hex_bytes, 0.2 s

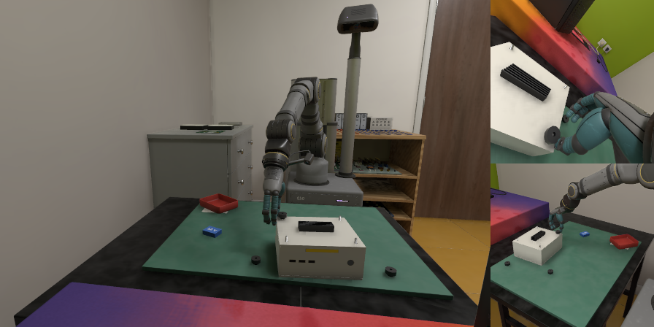R 66 250 578, 0 100 0, -36 0 -93, 36, tips 12 13 105, 20 62 105, 5 62 105. Base. Camera 1010, 0 21 98, 100 0 0

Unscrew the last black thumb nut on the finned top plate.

8B883D7FF8008008009A17F88187F9800800800800800800800800800
